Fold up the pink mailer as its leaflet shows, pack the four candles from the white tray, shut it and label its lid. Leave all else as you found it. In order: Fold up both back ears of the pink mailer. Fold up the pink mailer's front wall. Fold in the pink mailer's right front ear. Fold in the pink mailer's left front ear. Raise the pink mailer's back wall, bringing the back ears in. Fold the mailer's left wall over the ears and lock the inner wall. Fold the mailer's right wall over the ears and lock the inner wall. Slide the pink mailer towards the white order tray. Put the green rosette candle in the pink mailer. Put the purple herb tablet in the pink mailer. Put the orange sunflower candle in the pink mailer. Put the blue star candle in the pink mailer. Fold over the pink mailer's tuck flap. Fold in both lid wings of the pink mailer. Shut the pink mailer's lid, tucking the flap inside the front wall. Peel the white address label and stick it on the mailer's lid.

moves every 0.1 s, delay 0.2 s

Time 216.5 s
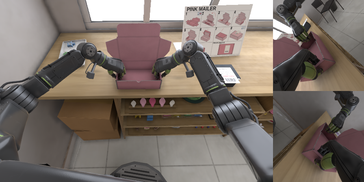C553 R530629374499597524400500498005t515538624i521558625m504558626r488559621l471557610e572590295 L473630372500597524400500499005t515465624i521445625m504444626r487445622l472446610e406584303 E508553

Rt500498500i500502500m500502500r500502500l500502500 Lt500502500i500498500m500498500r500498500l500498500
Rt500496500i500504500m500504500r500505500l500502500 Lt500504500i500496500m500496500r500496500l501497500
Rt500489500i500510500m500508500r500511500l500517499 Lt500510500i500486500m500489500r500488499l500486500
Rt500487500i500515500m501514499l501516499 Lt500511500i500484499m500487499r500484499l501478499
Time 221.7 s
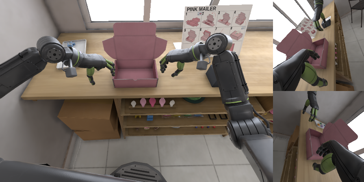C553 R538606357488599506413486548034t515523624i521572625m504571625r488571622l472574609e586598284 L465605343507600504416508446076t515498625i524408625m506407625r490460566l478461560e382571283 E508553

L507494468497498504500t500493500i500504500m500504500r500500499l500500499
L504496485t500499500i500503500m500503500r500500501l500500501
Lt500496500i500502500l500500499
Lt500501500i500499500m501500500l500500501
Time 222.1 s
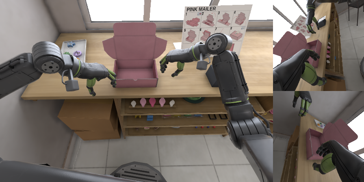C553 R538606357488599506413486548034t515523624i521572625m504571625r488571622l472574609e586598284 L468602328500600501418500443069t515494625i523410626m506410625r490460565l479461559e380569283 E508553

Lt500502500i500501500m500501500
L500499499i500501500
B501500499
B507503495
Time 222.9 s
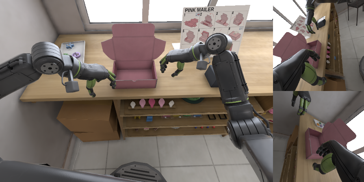C552 R538606358488599507413486548034t515523624i521572625m504571625r488571622l472574609e585598288 L467602329500600501417501444068t515495625i523412626m506412625r490460566l478461560e380570288 E508553

B550519466
B549519467
B544517471
B536513476
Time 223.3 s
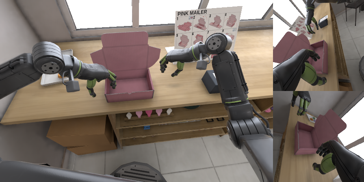C553 R538606357488599506413486548034t515523624i521572625m504571625r488571622l472574609e586598285 L468603328500600500417500444068t515495625i523412626m506412625r490460566l478461560e381570286 E508553

B524509483
B511504492
hold
R501497496501500500500
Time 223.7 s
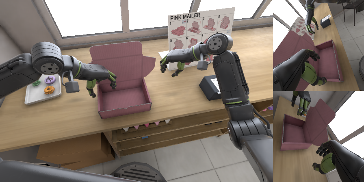C553 R538606356488599506413486548034t515523624i521572625m504571625r488571622l472574609e587598281 L468603327500600499417500444068t515495625i523412626m506412625r490460566l478461560e381569281 E508553

hold
hold
R499501503
hold
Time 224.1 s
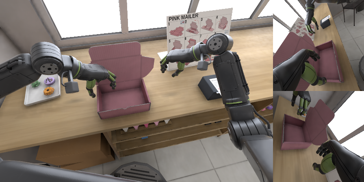C553 R538606357488599507413486548034t515523624i521572625m504571625r488571622l472574609e586598285 L468602328500600500417500444068t515495625i523412626m506412625r490460566l478461560e380569284 E508553

hold
hold
hold
L474500499500495500500
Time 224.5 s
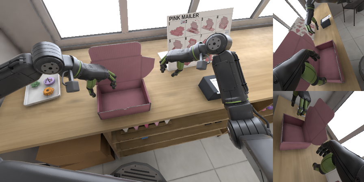C553 R538606357488599507413486548034t515523624i521572625m504571625r488571622l472574609e586598284 L468602328500600500417500444068t515495625i523412626m506412625r490460566l478461560e381569282 E508553

L448501500500490500500
L437500498501488500500
L437500498501488500500
L438500499500488500500
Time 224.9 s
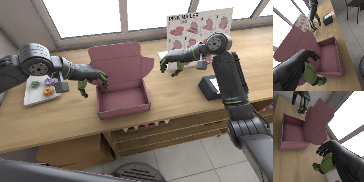C553 R538606357488599507413486548034t515523624i521572625m504571625r488571622l472574609e586598284 L453603328500600500423500436068t515495625i523412626m506412625r490460566l478461560e371557266 E508553

L439500500500488500500
L439501500501488500500e502463465
L439501500501488501500e503474470
L440501501500487501500
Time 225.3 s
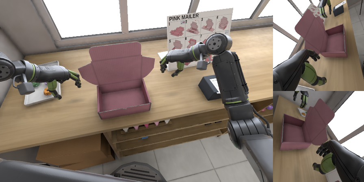C553 R538606357488599507413486548034t515523624i521572625m504571625r488571622l472574609e586598284 L426604328501600501436501423068t515495625i523412626m506412625r490460566l478461560e369536247 E508553

L442502504500487500500
L446503513500486500500
L450505522500485500500
L455509532500484500500
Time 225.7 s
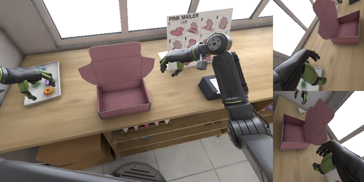C553 R538606357488599507413486548034t515523624i521572625m504571625r488571622l472574609e586598284 L399605331501600501453502412068t515495625i523412626m506412625r490460566l478461560e370532241 E508553

L459510540501483500500
L462511544501482501500
L462511545501481501500
L462511545501481500500
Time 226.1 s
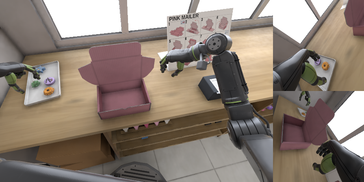C553 R538606357488599507413486548034t515523624i521572625m504571625r488571622l472574609e586598284 L379609346501600502476502403068t515495625i523412626m506412625r490460566l478461560e369542252 E508553

L465510542501483500500
L480505526500489501500
hold
L501497500501499501500
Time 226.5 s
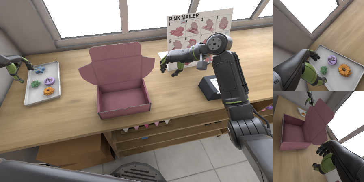C553 R538606357488599507413486548034t515523624i521572625m504571625r488571622l472574609e586598284 L363615365501600502502502400068t515495625i523412626m506412625r490460566l478461560e371557265 E508553

hold
L501501499501499500500i500499500
L497511502500493500500t500495500i500502500m500503500r500500499l501500499
L494521504500487501500t500498500m500502500r500500499
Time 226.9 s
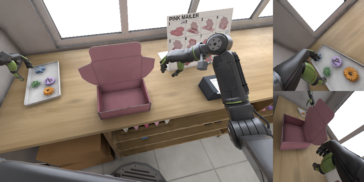C553 R538606357488599507413486548034t515523624i521572625m504571625r488571622l472574609e586598284 L363614366500600503504503400068t515495625i523412626m506412625r490460566l478461560e371557266 E508553

L493525505501485501500t501493500i500504500m500504500
L493524504501486500500t500501500i500499500m501500500r500500501
L494523503500488500500t500501500i501500500m500499500r500500501
L495521502500491501500m500499500
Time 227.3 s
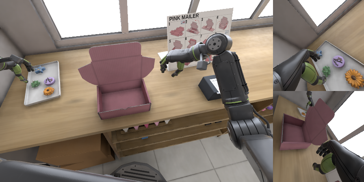C553 R538606357488599507413486548034t515523624i521572625m504571625r488571622l472574609e586598284 L360624367499600503522503403061t515490625i523414626m506415625r490460565l479461559e373561268 E508553

L498519501501495501500i500501500
L500517500501497500500
L500516499
L500515498
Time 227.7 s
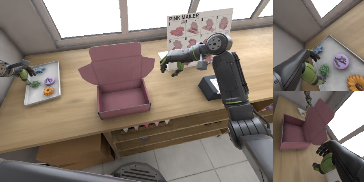C553 R538606357488599507413486548034t515523624i521572625m504571625r488571622l472574609e586598284 L358634369499600503533503406063t515492625i524414626m506414625r490460566l479461559e375566271 E508553

L501508499
L501504498
hold
hold
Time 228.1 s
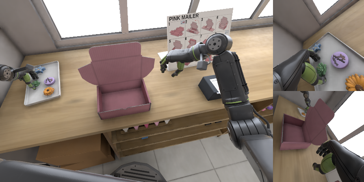C553 R538606357488599507413486548034t515523624i521572625m504571625r488571622l472574609e586598284 L357638369499600503534503406064t515493624i524414626m506414625r490460566l479461559e375568272 E508553

hold
L502503498500500501500
L502502498t500495500i500504500m500505500
hold
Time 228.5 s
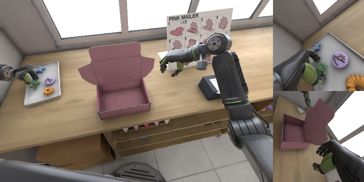C553 R538606357488599507413486548034t515523624i521572625m504571625r488571622l472574609e586598284 L357638369499600503534503406063t515492624i524414626m506414625r490460566l479461559e375568273 E508553

Li500504500m500505500
Lt501495500i500505500m500505500
Li500505500m500505500
L500501499t501495500i500505500m500505500
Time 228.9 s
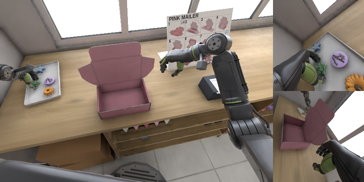C553 R538606357488599507413486548034t515523624i521572625m504571625r488571622l472574609e586598284 L358638369499600502534503406057t514491624i524418626m506419625r490460566l479461559e375568273 E508553

Lt501500500i500505500m500505500
Li500505500m500505500
Li500506500m500505500
L501501499i500506500m500504500
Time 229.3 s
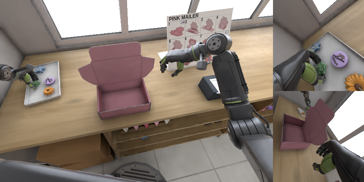C553 R538606357488599507413486548034t515523624i521572625m504571625r488571622l472574609e586598284 L357638369499600502534503406050t515491624i524425626m506426625r490460566l479461559e375568272 E508553

Lt500499500i500506500m500504500
Li500506500m500505500
Li500504500
Li500500499m500502500
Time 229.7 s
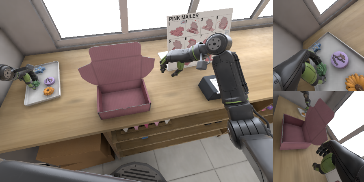C553 R538606357488599507413486548034t515523624i521572625m504571625r488571622l472574609e586598284 L357638369499600503534503406045t515491624i524432626m506431625r490460566l479461559e375568272 E508553

Lt500491500i499504499m500501499r500500499
L501502498t501485499i499506498m500503498r500500497l500500498
Lt501481499i499509498m500506498
L501502499r500500497l501500497
Li499509498r500500497
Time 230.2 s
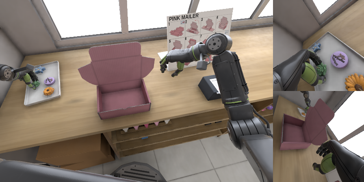C553 R538606357488599507413486548034t515523624i521572625m504571625r488571622l472574609e586598284 L357638369499600503534503406042t515490624i524434625m506434624r490460564l479461558e375568272 E508553

Lt501482498r500500497l501499498
Lr500500497l500500498
hold
Lr500500497l500500498
L501498499500500500500
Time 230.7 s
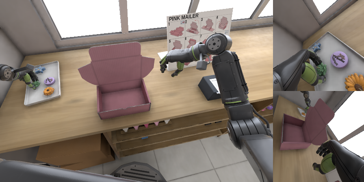C553 R538606357488599507413486548034t515523624i521572625m504571625r488571622l472574609e586598284 L357638369499600502534503406041t515490624i524434626m506434625r490460560l479461554e375568273 E508553

L500497499
L500496499500499501500t502483498m500506498r499499498l500499499
L501494498
L501492498
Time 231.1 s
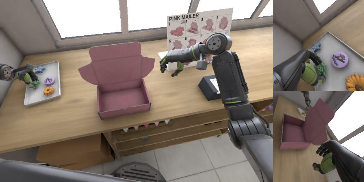C553 R538606357488599507413486548034t515523624i521572625m504571625r488571622l472574609e586598284 L357638369498600502535502406041t514489624i524433626m506434625r490460558l479460553e375567272 E508553

L501489498i498511497m500504499r500498499l500499499
L501485499
L501473499
L501461498
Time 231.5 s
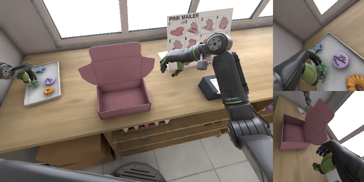C553 R538606357488599507413486548034t515523624i521572625m504571625r488571622l472574609e586598284 L357634368498600502535503406040t515489624i524433626m506435625r490458556l478459551e375566271 E508553

L503456495500502500500
L506459491500505501500
L512467482500509501500
L518475472500514501500
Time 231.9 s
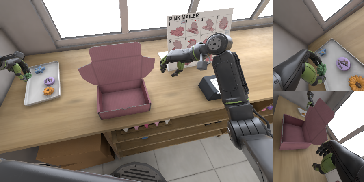C553 R538606357488599507413486548034t515523624i521572625m504571625r488571622l472574609e586598284 L358617367497600502532503405040t515489624i524433626m506435625r490458556l478459551e372558267 E508553

L524484461500519501500
L529490453500523501500
L532493450500525501500
L532493450500525501500e503469462
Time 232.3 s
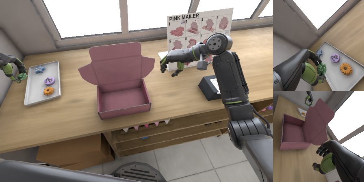C553 R538606357488599507413486548034t515523624i521572625m504571625r488571622l472574609e586598284 L368610351496600503505503400040t515489624i524433626m506435625r490458556l478459551e369541252 E508553

L532493450500525501500e505478463
L532493450500525501500e506486462
L532494452500525501500e506494463
L534494457500524500500
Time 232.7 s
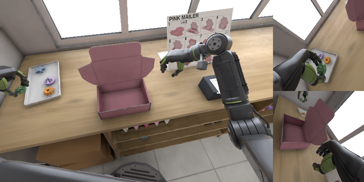C553 R538606357488599507413486548034t515523624i521572625m504571625r488571622l472574609e586598284 L382606330495600505468503405040t515489624i524433626m506435625r490458556l478459551e371529235 E508553

L540496468499522500500
L546498481499520501500
L552501496500516501500t503483499r500499499
L557503508500514501500
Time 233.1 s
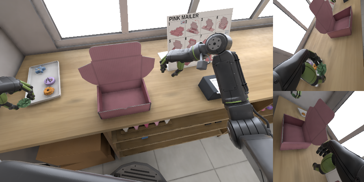C553 R538606357488599507413486548034t515523624i521572625m504571625r488571622l472574609e586598285 L399605316496600507439503421040t515489624i524433626m506435625r490458556l478459551e373529227 E508553

L559504514500513501500
L560504516500512500500
L561504516501511500500
L561504516501511500500
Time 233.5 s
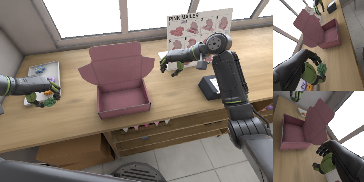C553 R538606357488599507413486548034t515523624i521572625m504571625r488571622l472574609e586598284 L424607321496600508424502435040t516489625i524433626m506435625r490457556l478459551e369534242 E508553

L561504516501512501500
L561504516501512501500
L561503516501511500500e524553559
L561503516500511500500t500483498m500503499e533544559
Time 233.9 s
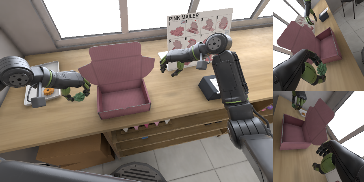C553 R538606357488599507413486548034t515523624i521572625m504571625r488571622l472574609e586598284 L450609328496599510414501449040t516489625i524433626m506435625r490457556l478459551e371557266 E508553

L562504515500512501500e540537557
L562504515501512501500e545530553
L561503515501512501500
L556503514501511501500
